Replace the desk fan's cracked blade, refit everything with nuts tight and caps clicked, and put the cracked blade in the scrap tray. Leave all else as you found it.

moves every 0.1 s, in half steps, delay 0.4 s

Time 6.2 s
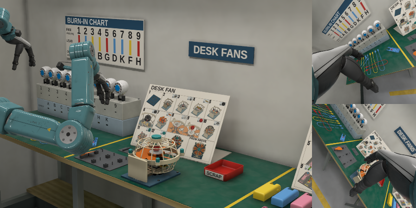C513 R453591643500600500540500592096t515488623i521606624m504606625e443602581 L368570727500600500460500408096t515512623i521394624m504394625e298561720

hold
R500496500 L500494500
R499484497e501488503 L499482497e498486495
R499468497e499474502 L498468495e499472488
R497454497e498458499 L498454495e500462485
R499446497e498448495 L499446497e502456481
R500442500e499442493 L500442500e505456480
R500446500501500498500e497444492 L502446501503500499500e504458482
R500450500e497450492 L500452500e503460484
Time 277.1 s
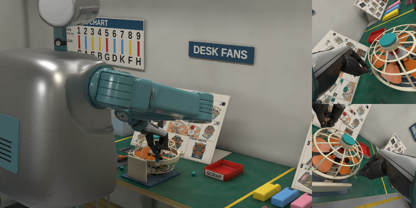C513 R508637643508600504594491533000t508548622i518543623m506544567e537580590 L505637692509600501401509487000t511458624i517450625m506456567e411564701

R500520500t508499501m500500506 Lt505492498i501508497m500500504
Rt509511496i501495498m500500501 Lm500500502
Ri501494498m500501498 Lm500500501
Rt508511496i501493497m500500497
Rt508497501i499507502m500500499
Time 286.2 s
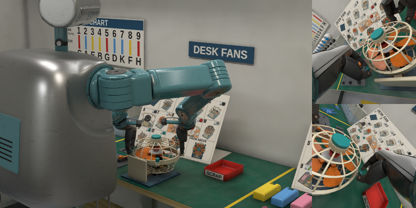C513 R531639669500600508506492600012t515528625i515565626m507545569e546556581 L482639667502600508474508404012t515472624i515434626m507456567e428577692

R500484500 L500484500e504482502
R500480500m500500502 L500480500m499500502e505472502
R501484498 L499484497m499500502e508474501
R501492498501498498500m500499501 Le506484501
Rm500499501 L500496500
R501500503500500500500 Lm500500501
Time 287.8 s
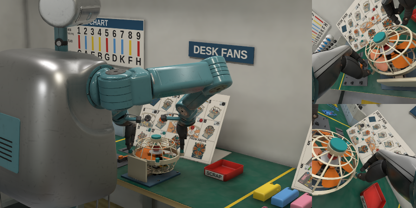C513 R531636669500600508505492600000t515536625i516556626m506544574e546553580 L481636667502600508474508404002t515465625i516440626m506457574e429571692

R500512500t501514494i502485494m500500497 L500512500t500494498i501507498m500500499
R500518500t502519493i504481492 L500518500t501487495i502513495m500500497
R501520498t502518493m500500497 L500520500t502481492i504518492
R501524498t502517493m500500497 L499522502t502481493i503519492m500500497
Rt502511496i502487495m500500497 Lt502487496i503514495m500500497
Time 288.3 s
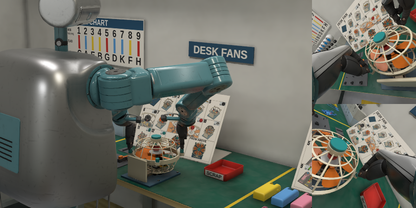C513 R531636669500600508505492600000t515540624i517551625m506544573e546554580 L481636667502600508474508404000t515460625i517448626m506457574e429572692

Rt501506498i501493497m500500497 Lt501493498i502509497m500500497
Li500508497m500500497
Rt501505499i501496499m500500501 Lm500500499
Rm500500502
Rt502507499i501496499m500500503 Lt501497500i500501500m500500503
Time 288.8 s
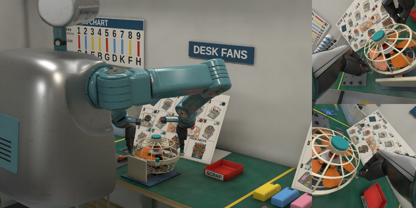C513 R531637669501600509505491599000t514541624i517550625m506544568e547555580 L481637666503600508474509404000t515458624i519448626m506456570e429573692

R503518499t502512496i502490496m500500501 L499516502m500500504
R503508499t502512496i502488496m500500499 L499506502t501491498i501509497
R502496501t502513496i502487495m500500497 L499496502t501493498i501508498m500500501
R500488500t501507498i501490497 L499488502m500500499e504482502
R502482496i500492497m500500499 L498482504499496502500e505472502
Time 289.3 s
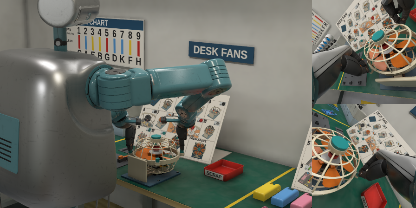C513 R531637669501600509505491599000t514541624i517551625m506544570e547555580 L482637666503600508474509404000t514458625i517448626m506457569e429573692

R504476482500506500500t501506498i500493498m500500501 L493480515499482502500t501494498i501505498e508462501
R508472464498514499500t500502500i499500500m500500503 L489484530497466501500e505460502
R512470440497524501500t501505499i500499500m500500504 L486502546497454501500t501497499i500501500m500500501e496482505
R514470421497530501500t502514496i502488496m500500502 L482520555496448500500t501503499i499494500m500500503e489510504
R517472409496532500500t502514495m500500499 L479532556496446500500t501507499i499489500m500500504
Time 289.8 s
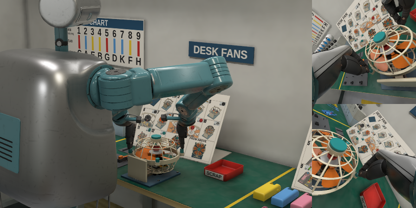C513 R531635668501600508505492600000t515540625i517550625m506544567e547552579 L481635667502600507477507403000t514459625i517449625m506457571e430568692

R518472407496532500500i502487495m500500497e517484418 L480536555498446499500t501508500
R519474405495532502500m500500497e513484418 L481538553498446499500t500506500i499493500
R519476403495532502500t502514495i501486494m500500497e508486420 L481540553496444498500
R519480403495532502500t502516494i501484493e503490420 L481544553496444498500
R520478408495532502500t503518493i502482492m500501498 L483540552499448497500
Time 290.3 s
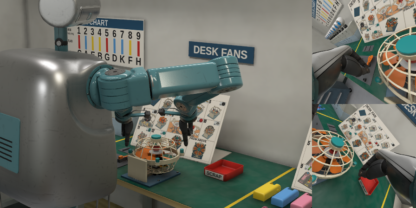C513 R535627649502600505529494596000t515542625i518551626m506544570e553549560 L477638680499600504520504402000t515464624i516443625m506457574e427569694

R518480407495532502500t502519492i501481491m500501498 L483536543499454497500
R518480412495530502500t503518492m500501497 L486530535499462497500
R515486428497524503500i502481492 L493518521498478499500
R510492448497518503500t504518493
R506496472497510501500 L500500500
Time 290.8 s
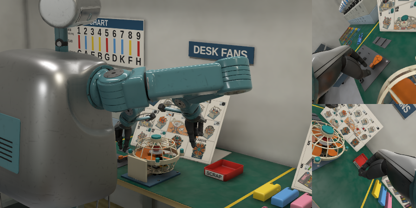C513 R539620625501600502555498583000t514543624i519551626m506545566e553548537 L472649693499600501564501423005t515468624i516439625m506456575e424577694

Rt503504499i500495498m500499501
Rt503500500i499501500m500499505
Rt503508498i500494498m500499507
Rt504520492i503480491m500500503
Rm500500498 L500506500500496500500
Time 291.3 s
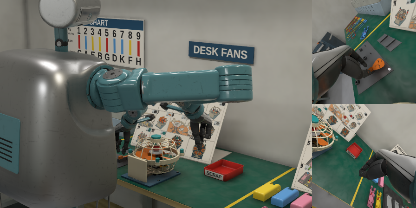C513 R542617611500600501568500573000t512542624i518549625m506545563e551549526 L471652696500600500574500432005t515468624i515439625m506456575e424579693

Rt504517494i503483493m500500497 L500518504500492500500
Rt504518493i502483492m500500497 L500528504500492500500
Rt505517494m500501498 L501528503500494500500
Rt504515494i502484493m500501498 L500520500
Rt505518493i502482492
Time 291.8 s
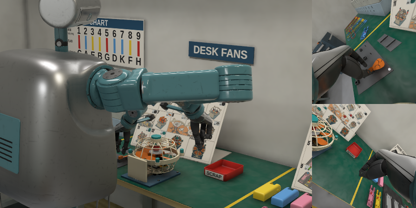C513 R542617611500600500568500573000t512543624i518550625m506544567e551549526 L470652697500600500575500434005t515468624i515439625m506456575e424580693

Ri501482492m500500499
Rt504516493i501483492m500500499
Rt505513495i503486494 Lt500494500i500504500
Rt505514495i502486494m500500501
Rt505518493i501482492m500500501 Li501504500
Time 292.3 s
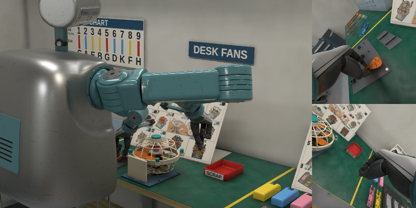C513 R542617611500600500568500573000t512544624i517551625m506545564e551549526 L471657697500600500577500436005t515468624i515439625m506456575e425583691

Rm500499500 Lt500498499i500502499
Rt506517493i503482492m500500499 L500502500t501494498i501506498m500500498
Rt506506498i501493497m500500499 Lt501490496i502510496m500500497
Rt505504499i500496499m500500503 Lt501488496i502511496m500500497
Rt506517494i502484493 Lm500500497
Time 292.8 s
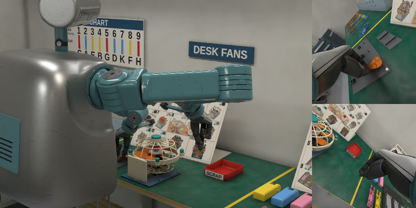C513 R542617611500600500568500573000t510544624i517550625m506545564e551549526 L471657697500600500577500436000t515464625i516441626m506457575e425583691

Rt506519493i503482492m500500501 L500494500m500500497e502490501
L500482500m500500497
Rt506515494i502485493m500500498 L500472500m500500497
L500468500
Ri503485493 L502474501m500500497
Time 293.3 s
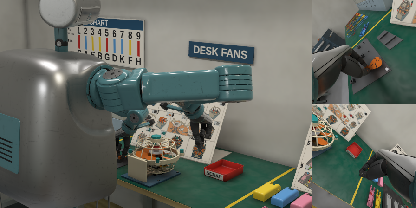C513 R542617611500600500568500573000t511543624i518550625m506544566e551549526 L471657697500600500577500436000t515463624i516442625m506456571e425582691

Rt507517493i503483492m500500499
Ri503483493 L500496500m500500497
hold
Rt507515494i502484493 L500500500m500500497
Rt506498502i499503501m500500503
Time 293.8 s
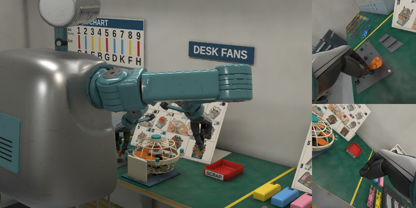C513 R542618611500600500568500573000t509544623i517549625m507544564e551549526 L471651697500600500577500436000t515463624i516442625m506456567e424579693

Rm500499506
Rt506499501m500499508
Rt506510497i501491497m500499505
Rt506514495i502487495m500501500
Rt505512496i501488496m500500497
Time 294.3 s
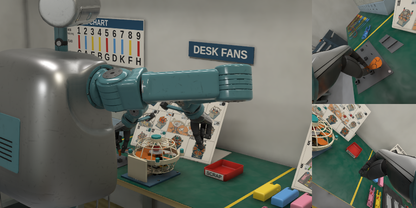C513 R542618611500600500568500573000t510542624i518549625m507544565e551549526 L471651697500600500577500436000t515463624i516442625m506456563e424579693

Rt505507498i500494498
Rt505502500i500499500m500499500
Rt506500500i500502500m500500503
Rt505501500m500500504
Rm500500504
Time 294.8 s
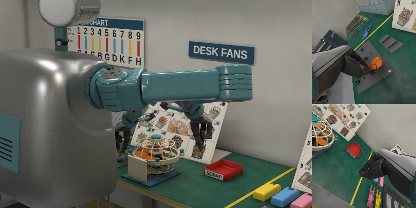C513 R542617611500600500568500573000t510543624i517549625m507544569e551549526 L471651697500600500577500436000t515463624i516442625m506456563e424579693

hold
Rm500500502
hold
hold
Lt502489497m500499500
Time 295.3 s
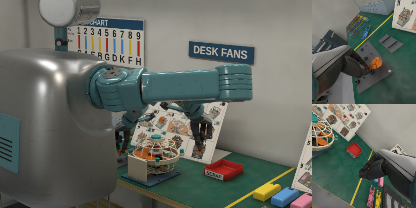C513 R542618611500600500568500573000t511540625i517549625m507543573e551549526 L471651697500600500577500436000t515463624i516442625m506456563e424579693

hold
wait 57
Lt502489496i501510497
hold
hold
hold
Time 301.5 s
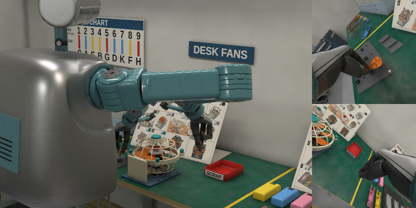C513 R542618611500600500568500573000t511540625i517549625m507543574e551549526 L471651697500600500577500436000t516463624i516442625m506455563e424579693

hold
hold
hold
hold
hold
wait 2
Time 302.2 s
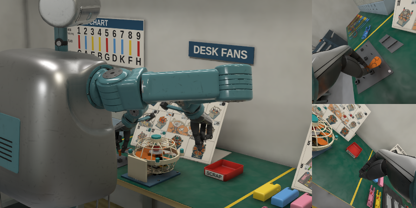C513 R542618611500600500568500573000t511540625i517549625m507543574e551549526 L471651697500600500577500436000t516462624i516441625m506455563e424579693

L505482498500508500500
L512462497500518500500
L530442492500530500500
L549434485500538500500
L566432479500542500500i502512496e539442491
L574436476500544500500e547432484
L580440474500544500500e547444478
L581446475500544500500e543460473
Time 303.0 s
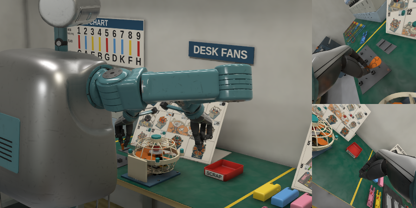C513 R542617611500600500568500573000t511540625i517549625m507543574e551549526 L477640695500600500563500423000t516462624i516441625m506455563e426573694

L584450474500544500500e542468471
L586452475501544498500e537468471
L587454473499544497500
L587454473498544499500t500490497
L587458473500544500500
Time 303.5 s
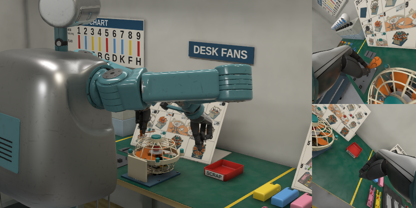C513 R542617611500600500568500573000t511540625i517549625m507543574e551549526 L497625689499600500528500404000t516462624i516441625m506455563e438560687

L582462473501542498500
L566470479501534498500e523504473
L549478485501524498500e515514481
L526492492501512498500
hold
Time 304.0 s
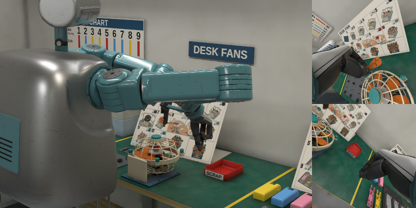C513 R542617611500600500568500573000t511540625i517549625m507543574e551549526 L520614682499600500489500401000t516463624i516442625m506455563e448554678

hold
hold
hold
B502497500
B507488500
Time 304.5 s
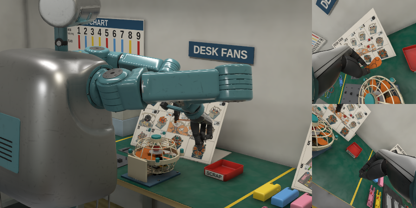C513 R542618611500600500568500573000t511540625i517549625m507543574e551549526 L526611680500600500478500402000t515463624i516442625m506455563e450556675

B514475500
B521463500
B526455500
B529451500
B529451500
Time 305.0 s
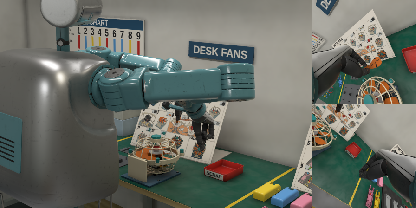C513 R545617610500600500568500573000t511540625i517549625m507543574e554549526 L529611679501600500478500402000t515463624i516442625m506455563e452556675

B526455500
Rt504504499i499500500 B521464500
B514475500
Rt505508498i501496498 B506488500
Rt505516494i502486494m500500497
